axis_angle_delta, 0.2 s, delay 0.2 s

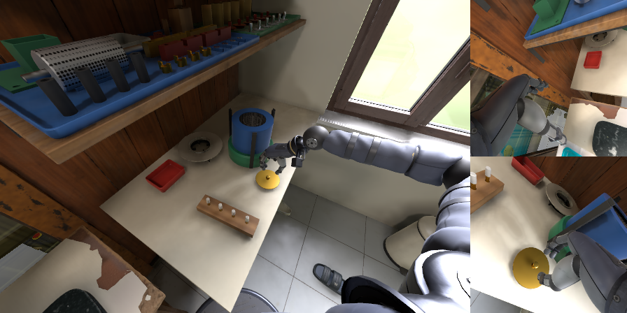R 522 -260 71, 1 0 -100, 71 71 1, 38, tips 15 21 124, 24 73 125, 6 73 125, -10 40 66, -21 39 60. L 300 399 432, 0 0 -100, -100 0 0, 96, tips 15 12 123, 21 -106 124, 4 -106 125, -13 -107 122, -28 -104 102. Base. Head -13 46. Camera 129 -19 592, 68 -16 -72, -23 -97 0

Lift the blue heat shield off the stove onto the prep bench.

right position: 1.2 -1.0 9.4; rotation: 0.70 -0.71 0.01 2.6; gripper: 3.9; thumb: 0.0 -0.1 0.0; index: 0.0 0.1 0.0; middle: 0.0 0.1 0.0; little: 0.1 0.0 -0.1
left position: 0.0 0.0 0.0
head: 0.1 0.0
